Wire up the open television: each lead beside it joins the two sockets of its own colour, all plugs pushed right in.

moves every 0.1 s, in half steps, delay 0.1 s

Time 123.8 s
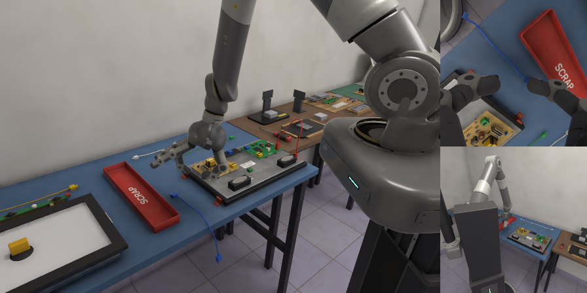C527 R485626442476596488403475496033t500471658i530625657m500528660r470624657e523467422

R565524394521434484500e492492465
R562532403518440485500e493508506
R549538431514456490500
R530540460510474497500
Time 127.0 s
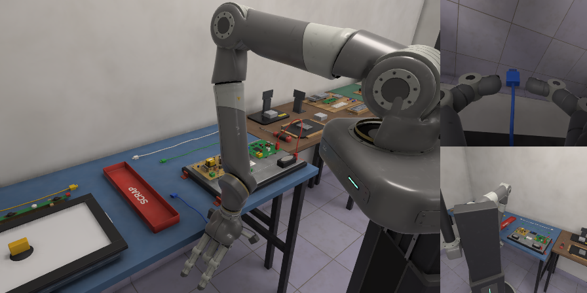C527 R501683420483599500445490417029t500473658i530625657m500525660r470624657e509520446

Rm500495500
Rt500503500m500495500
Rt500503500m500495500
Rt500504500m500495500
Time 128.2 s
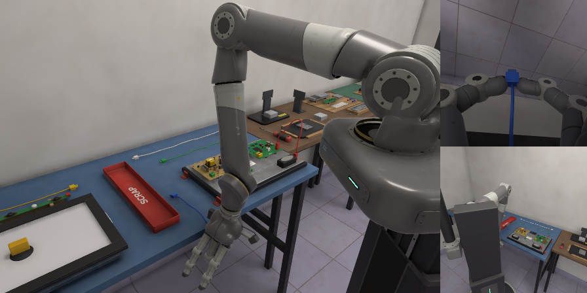C527 R501683420483599500445490417011t500480657i530616664m500514659r470616664e509520446

Ri500492505r500492505
Ri500492505r500492505
Ri500492505r500492505
Ri500509494m500469478r500509494
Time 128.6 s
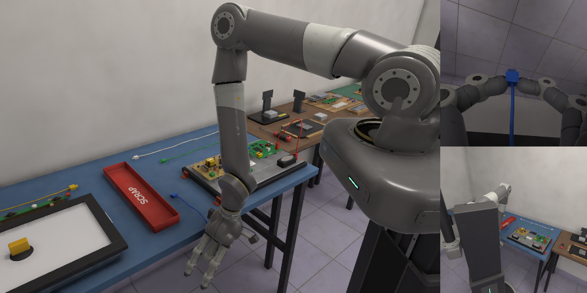C527 R501683420483599500445490417011t500480658i530606670m500514660r470606670e509520446

Ri500518487r500518487
hold
Ri500514489r500514489
Rr500508493
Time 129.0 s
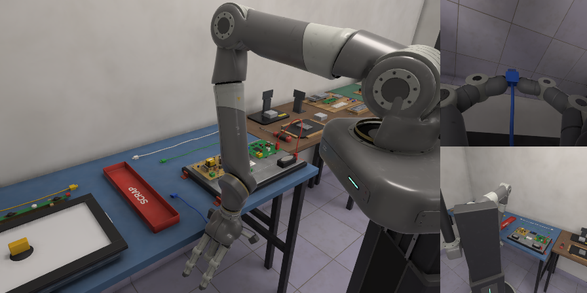C527 R501683420483599500445490417011t500480658i530618662m500514660r470618662e509520446

Ri500505496
hold
hold
hold
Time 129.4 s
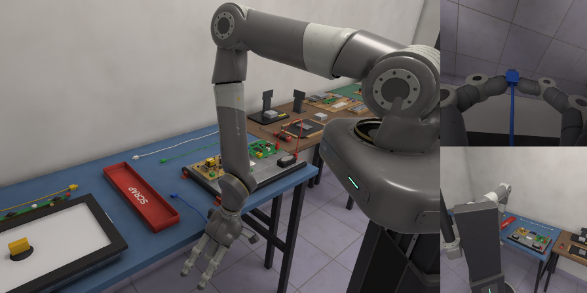C527 R501683420483599500445490417011t500480658i530627655m500514660r470626655e509520446

hold
R505468491509516499500
R510434485516528497500
R508406484513524494500e483404438
R505392491505516491500e506380445
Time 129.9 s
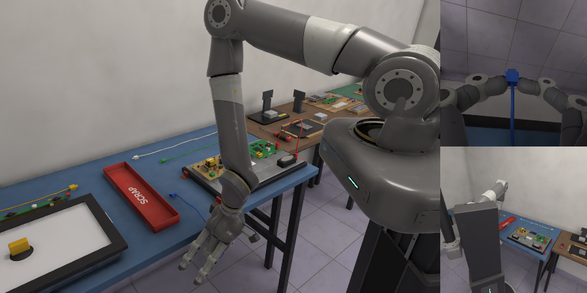C527 R503674418485599508435496424011t500480658i530627655m500514660r470626655e505513440

R503386499498510489500e521368439
R501388498492504488500e531366428
R498390499490504488500e537372413
R497390509490514488500
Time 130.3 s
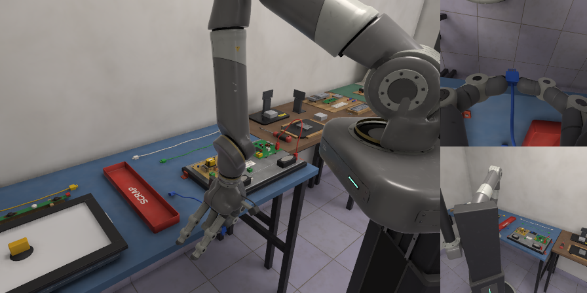C527 R504649417493600506430499429011t500480658i530627655m500514660r470626655e509486427

R490388515489526489500
R483386522489544489500e543412379
R478384530491564490500e550428401
R478384543494580487500e546446421
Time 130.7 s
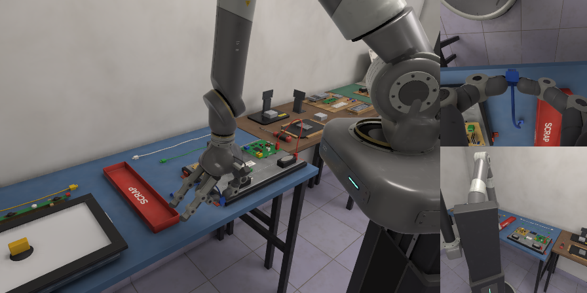C527 R501625421500600499414499449011t500480658i530627655m500514660r470626655e519463405

R479390552497592486500
R485400556499598487500
R498412557499600485500
R519426558500600483500
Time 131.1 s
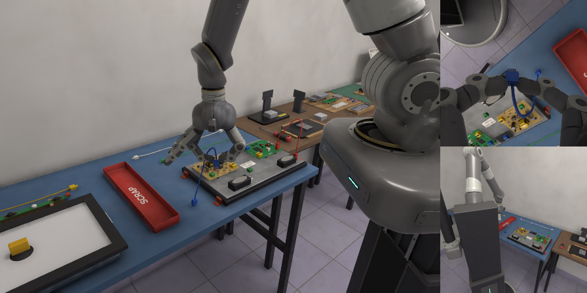C527 R498602432506600494402507517011t500480658i530627655m500514660r470626655e528453391

R537440561502600484500
R559456560504600482500
R579470562505600481500e482512497
R594482563506598479500
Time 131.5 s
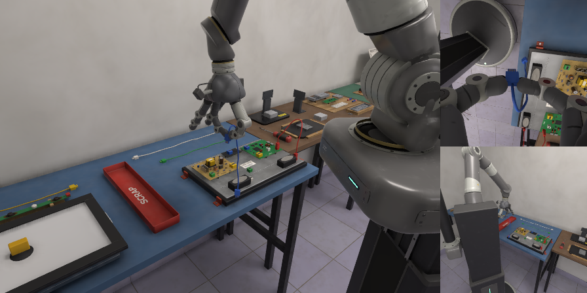C527 R509590445511599488442516580011t500480658i530627655m500514660r470626655e529452389

R600488563508596478500
R604492564509596476500
R607492563511596476500
R603504566512594474500
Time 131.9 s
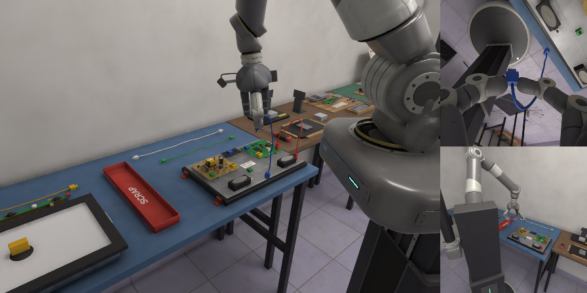C527 R531587458517597483515515598011t500480658i530627655m500514660r470626655e522457392

R599522567514594473500
R577556563513578477500e430596574
R544594553508552484500e438606581
R510616547505526491500e450606575
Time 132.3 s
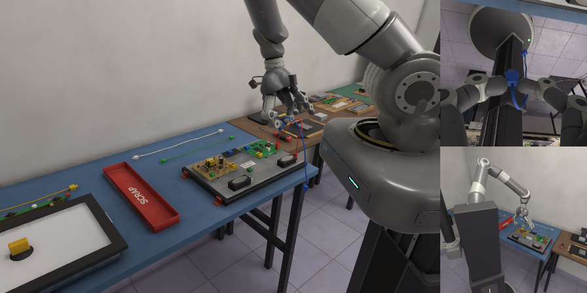C527 R550596472521595478573499569011t500480658i530627655m500514660r470626655e509473406

R479618545503508497500
R450598558
R428572578
R416546593
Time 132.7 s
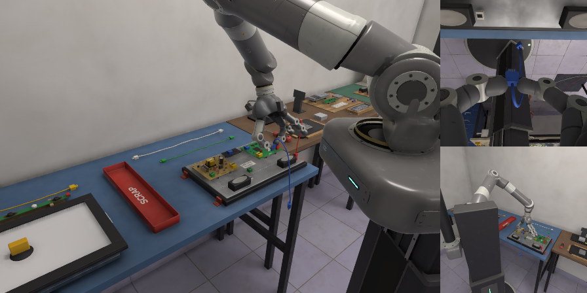C527 R545619484523595477578496562011t500480658i530627655m500514660r470626655e501495422

R414528600
R413518602
R415516596
R420518588
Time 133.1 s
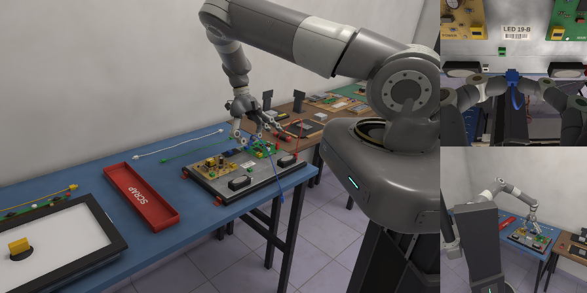C527 R527625506523595477578496562011t500480658i530627655m500514660r470626655e502510434

R431524577
R440528569
R457540548
R476552523
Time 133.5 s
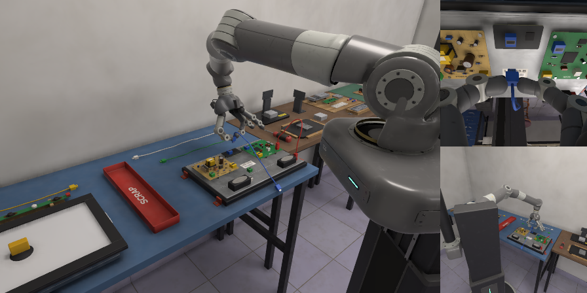C527 R514631523523595477578496563011t500480658i530627655m500514660r470626655e509525447

R489540507
R495516502
hold
hold
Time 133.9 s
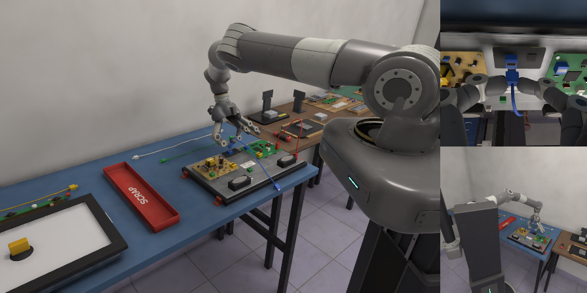C527 R512638524522595478578496563011t500480658i530627655m500514660r470626655e512533451

hold
hold
R494504504501498498500
R491510507499498497500
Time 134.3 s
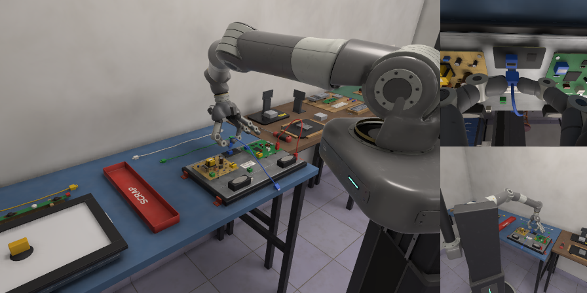C527 R511638525522595478577496563011t500480658i530627655m500514660r470626655e512532451

R497512501
R504510495498500499500
R505508493
R505508493
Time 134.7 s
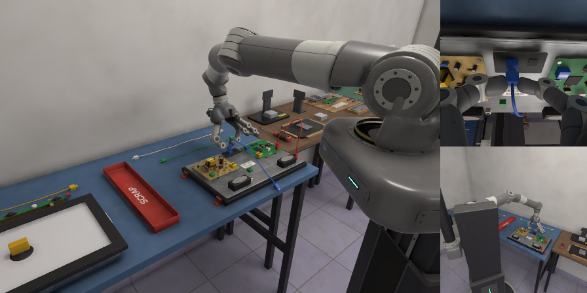C527 R511641525524594477577496564011t500480658i530627655m500514660r470626655e513535452

R503506497
R501506498
R499508497
R498508499
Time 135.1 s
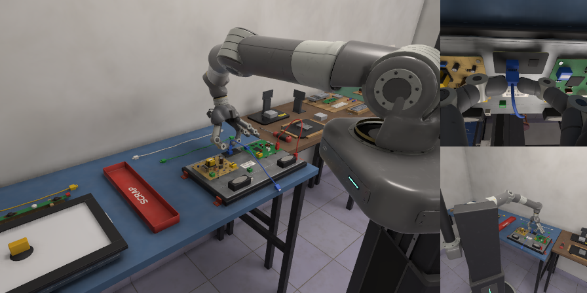C527 R511642524524595478577496564011t500480657i530627655m500514659r470626655e512535452

R500508500
R502510501
R500510500
R500512500e498516495
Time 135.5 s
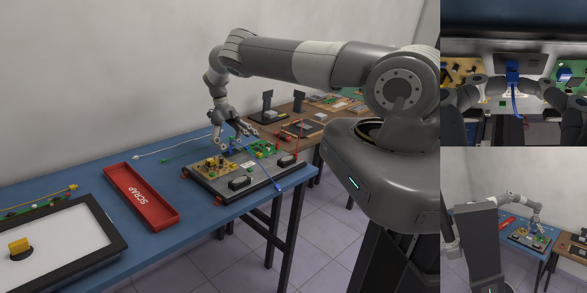C527 R511642524523595477577496564011t500480657i530627655m500515659r470626655e513536452

Re498514495
R501514498
hold
hold
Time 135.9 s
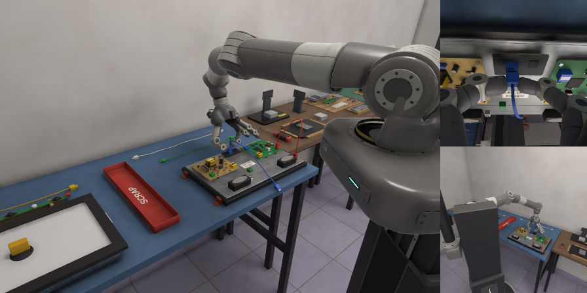C527 R511642524523595478577496564011t500480657i530627655m500515659r470626655e512537451

hold
R500514500
R501518498
R501520498
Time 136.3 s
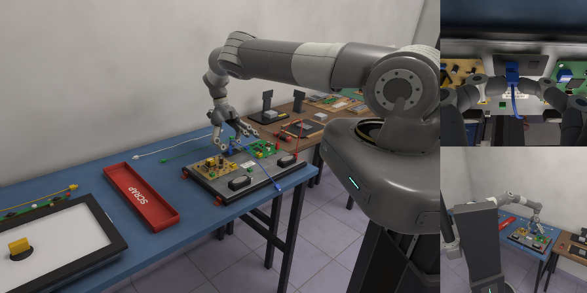C527 R511642525523595478577496564011t500480657i530627655m500515659r470626655e513538452

R501522498
R501522498
R501522498
R501518498
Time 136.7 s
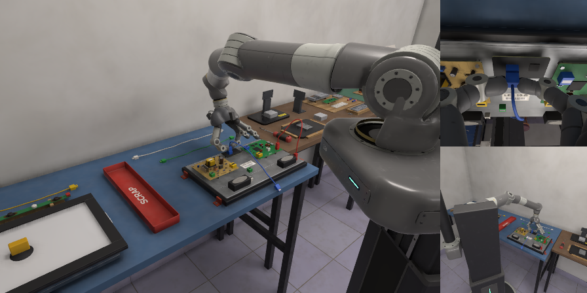C527 R511644525523595478577496564011t500480657i530627655m500515659r470626655e513538452

hold
hold
R501520498
R501522498
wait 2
R501510498t500510495m500482491
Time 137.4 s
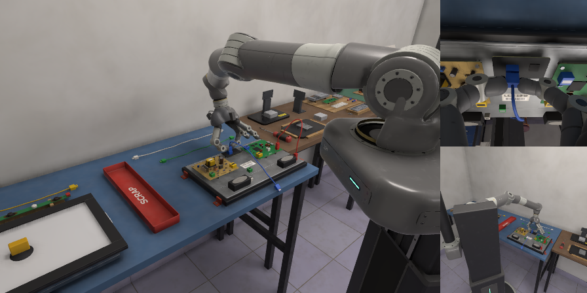C527 R511644524523595478577496564011t500480657i530627655m500515659r470626655e513538452

R501500498t500501500m500499500
R501498498t500498500m500501500
R501498498t500497500m500502500
R500496500t500496500m500503500
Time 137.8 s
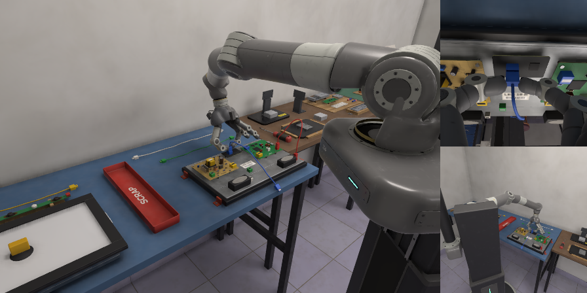C527 R511643524523595477577496564015t500479657i530627655m500516660r470626655e512538451

R500496500t500492501m500509500
R500494500t500492500i500499501m500511500r500499501
R500492500t500495500m500508500
R497480501t500498500r500499502
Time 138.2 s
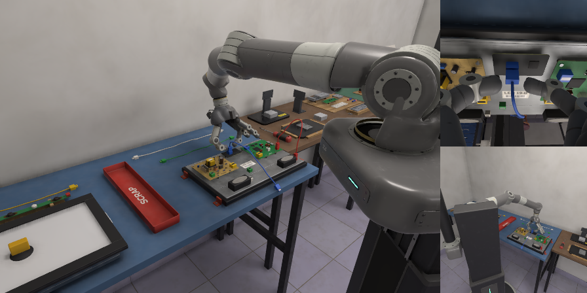C527 R511642524524594477577496564030t500472658i530626656m500525660r470626655e512537451

R497470503i500499501
R494462504
R497458503
R497460503
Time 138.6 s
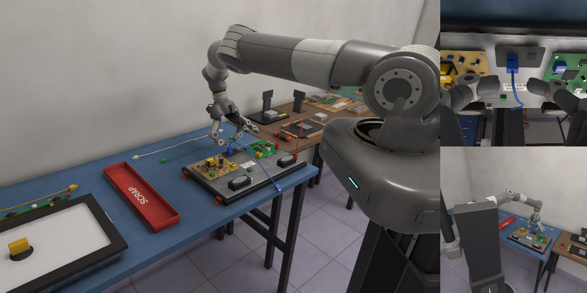C527 R510635525524595477577496564033t500471657i530625657m500527660r470625656e512533451

R497466503
R499482502
R500494500
hold
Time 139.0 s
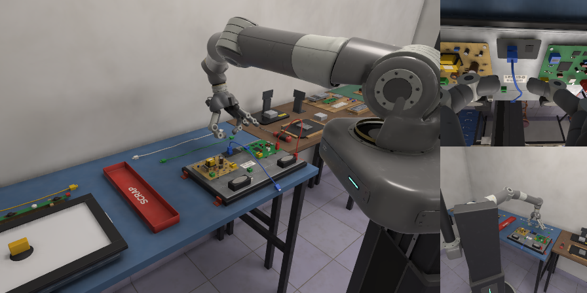C527 R510629526524595477577496564033t500471658i530625657m500527660r470625657e512529451

hold
R503482499498478506500
R506462496493454512500
R509446488489434519500
R513442483487420523500
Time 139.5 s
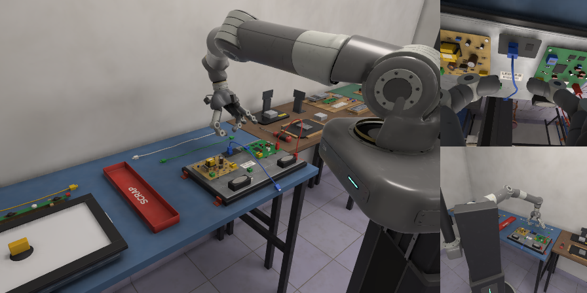C527 R510625525523595479565501576033t500471658i530625657m500527660r470625657e511523449

R517446477487412523500e505406474
R525456469488410521500e512408474
R532468461490410522500e521408478
R539478457490410520500
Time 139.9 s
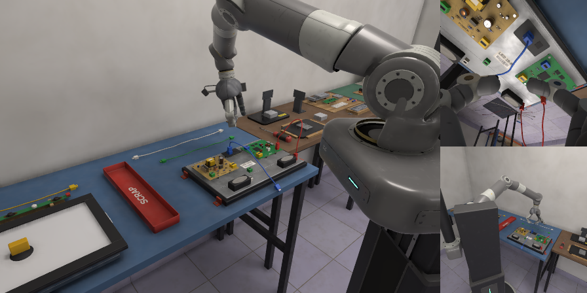C527 R514614520518597484504516599033t500471658i530625657m500527660r470625657e512503444

R547490449491408518500
R548496445493408519500
R550500442494408517500
R550502440497408514500
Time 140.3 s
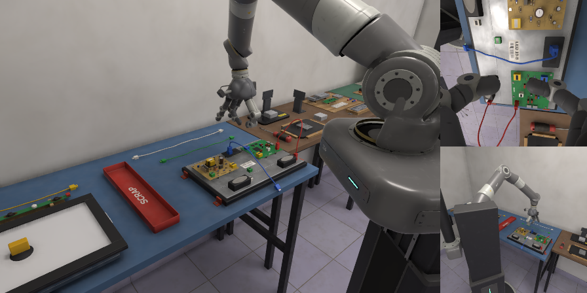C527 R523612509512599489436516575033t500471658i530625657m500527660r470625657e521482440

R550504440497408514500
R550502440498408512500
R551502442500408511500
R552506440500408511500
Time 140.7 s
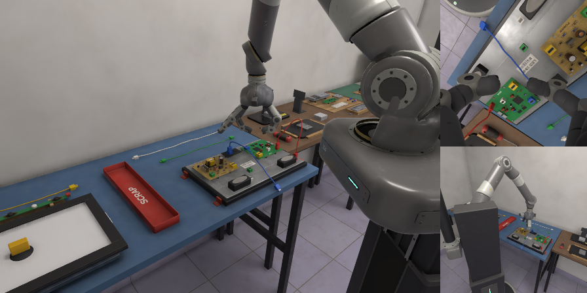C527 R534612496507600494401507514033t500471658i530625657m500527660r470625657e536467438

R556522436503408510500
R559542434504414508500
R549570444502440505500
R538590456501470503500
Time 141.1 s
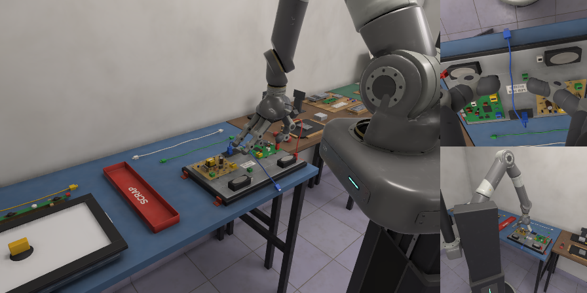C527 R546617482502600500415501447033t500471658i530625657m500527660r470625657e553460439

R526584469499490502500
R516560480
R509530488
hold
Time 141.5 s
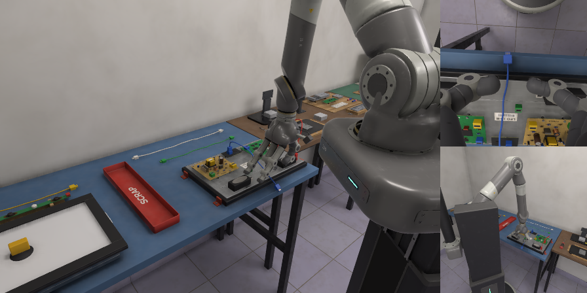C527 R552634475500600500423500436033t500471658i530625657m500527660r470625657e557469452

hold
hold
R506514502505496508500
R509528505511492517500
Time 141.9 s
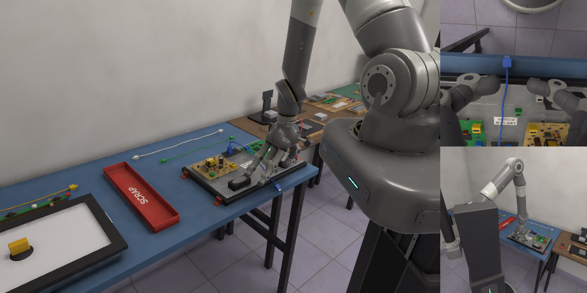C527 R553636474500600500423500436033t500471658i530625657m500527660r470625657e557470453

R512530507514492520500
R511530506515492523500
R509534505518492526500
R510538508520490527500e633566539
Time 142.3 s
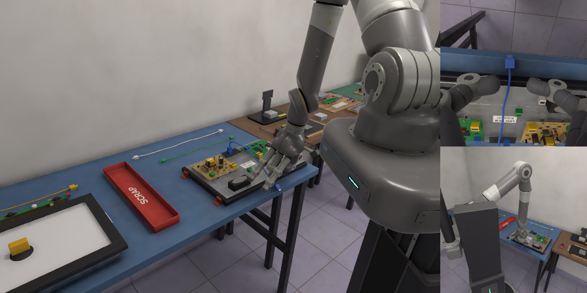C527 R554642475487599509427496431033t500471658i530625657m500527660r470625657e578476462

R508530507517492523500e599558526
R501514503
hold
hold
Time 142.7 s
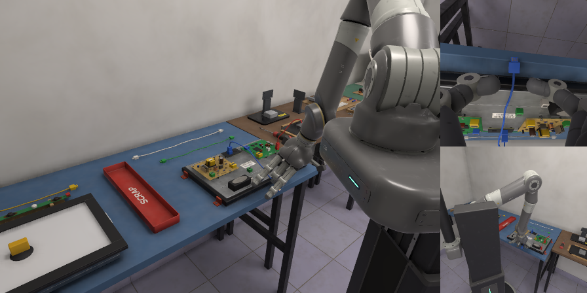C527 R555648477472594518432494427033t500471658i530625657m500527660r470625657e597486467

hold
R494518500510506502500
R487536500516510502500e455544528
R486538503513508500500e443544528
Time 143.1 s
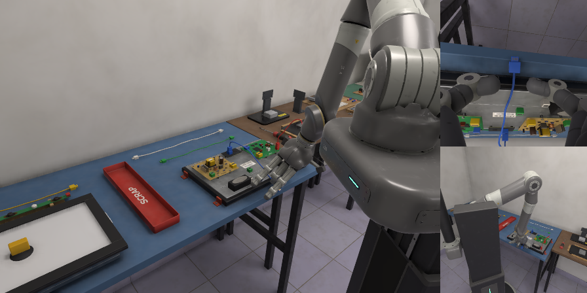C527 R555649477472593522431496428033t500471658i530625657m500527660r470625657e596489468

R489530507e453532519
R497516503504500500500e473518509
Re489506502
R500500500
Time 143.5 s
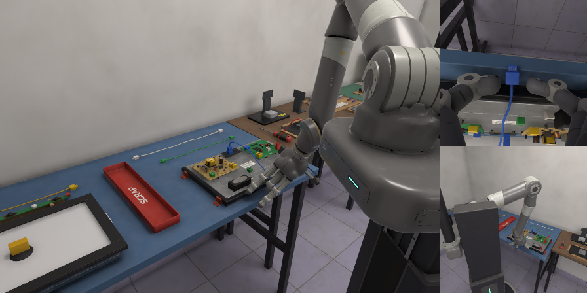C527 R553656478472592529428500430033t500471658i530625657m500527660r470625657e587496473

hold
Rt500505500m500496500
Rm500495500
Rt500505500
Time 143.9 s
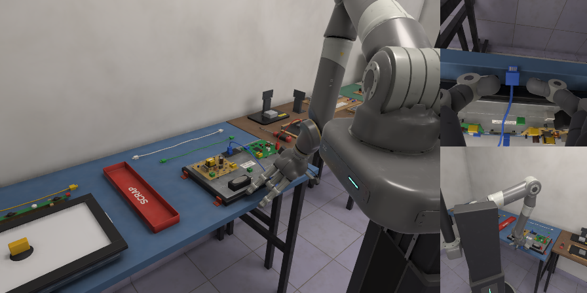C527 R553656478472592529428500430032t500471658i530625657m500527660r470625657e587496473

Rt500503500m500495500
Rt500502500m500495500
Rt500502500
Rt500503500m500495500
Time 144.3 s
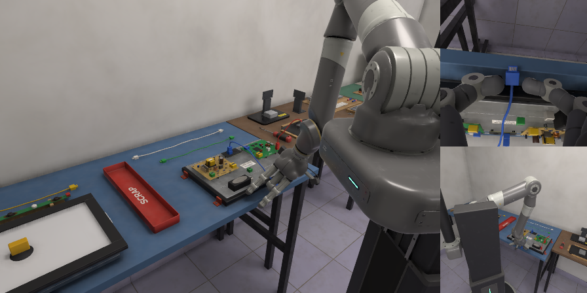C527 R553656478472592529428500430021t500476658i530625657m500520660r470625657e587496473

Rt500504500m500495500
Rt500504500
Rt500504500m500495500
Rt500500499m500499499
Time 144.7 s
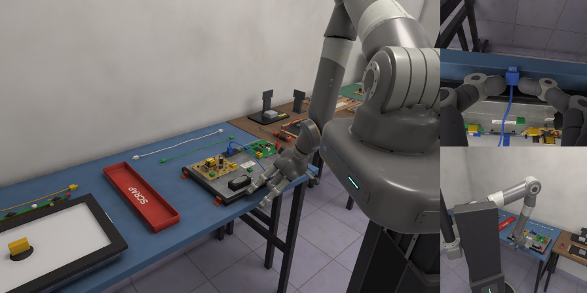C527 R553656478472592529428500430014t500479658i530625657m500516660r470625657e587496473

Rt500502498i500497502m500495497r500497503
Ri500495505r500494505
Rt500503498i500494505m500495498r500493506
Rt500503499i500492506
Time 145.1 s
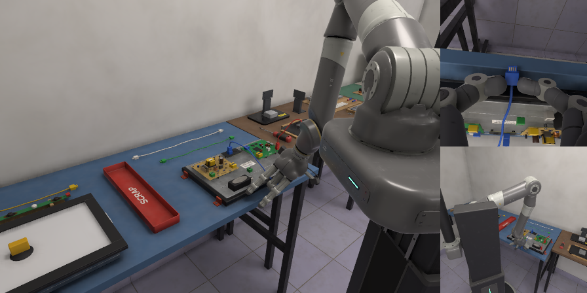C527 R553656478472592529428500430012t500479658i530622659m500514659r470623659e587496473

Ri500493505r500494505
Ri500493505r500495504
Ri500494504
Rr500499500
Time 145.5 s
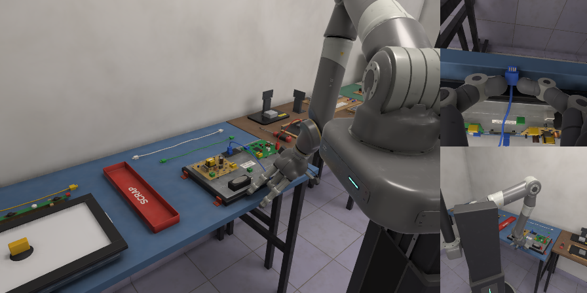C527 R553656478472592529428500430011t500480658i530614665m500514660r470616665e587496473

hold
Ri500498501r500499501
Rr500495503
hold
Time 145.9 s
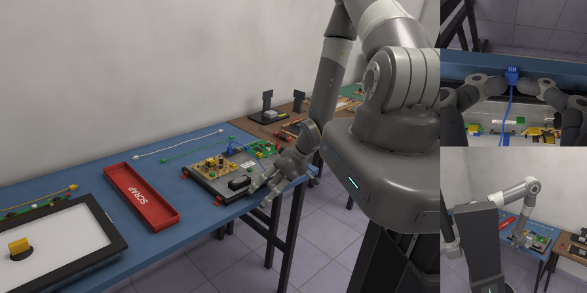C527 R553656478472592529428500430011t500480658i530610668m500514660r470615665e587496473

Rr500499501
Rr500497502
hold
Rr500500499
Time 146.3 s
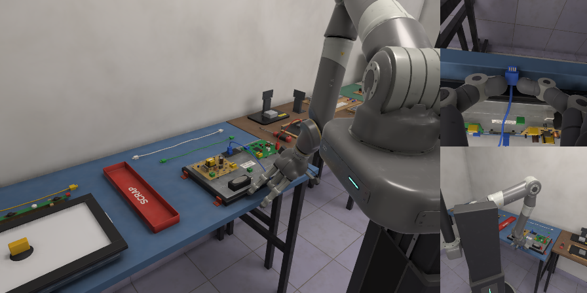C527 R553656478472592529428500430011t500480658i530609669m500514660r470613667e587496473

Rr500499501
Rt500503499m500495498r500497501
hold
Rr500498501
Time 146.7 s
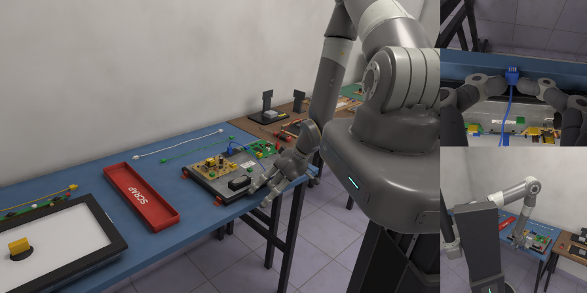C527 R553656478472592529429500430011t500480658i530609669m500514659r470612667e587496473

Rt500504499i500499501r500498502
Rt500504498i500497502m500494497r500496503
Rt500505498i500495503m500493497r500493504
Ri500493504m500492496
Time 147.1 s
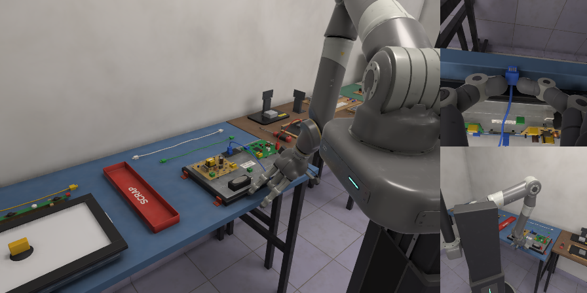C527 R553656478472592529429500430011t500480658i530608669m500514660r470610668e587496473

Rt500506498i500493504m500491496r500492505
Ri500493504r500492505
Ri500494503r500492505
hold
